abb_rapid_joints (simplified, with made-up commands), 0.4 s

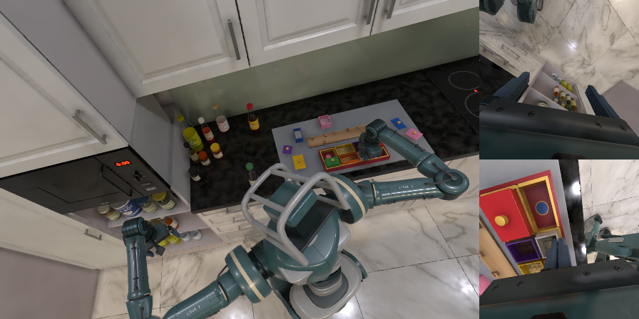R joints 79 130 -78 127 98 -89 -66, 166 -509 57, 0 0 -100, -89 45 0, 1. L joints 5 111 14 108 116 -101 23, 336 421 204, 0 0 -100, 0 100 0, 110. Torso joints 269. Base. Camera -152 150 1118, 55 -16 -82, -55 -81 -21
T_ROB_R: MoveAbsJ [78.6,130.4,-77.7,127.5,98.0,-88.6,-65.7], v10, fine, tool0;
T_ROB_R: g_MoveTo 1.4;
T_ROB_L: MoveAbsJ [5.3,111.0,14.3,108.3,116.5,-100.9,22.6], v10, fine, tool0;
T_ROB_L: g_MoveTo 110.0;
Set_torso [269.0];
Set_base [0.0,0.0,0.0];

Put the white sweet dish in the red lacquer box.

T_ROB_R: MoveAbsJ [78.6,130.4,-77.8,127.6,97.9,-88.4,-65.6], v10, fine, tool0;
T_ROB_R: g_MoveTo 13.4;
Set_base [-0.1,-0.1,0.0];
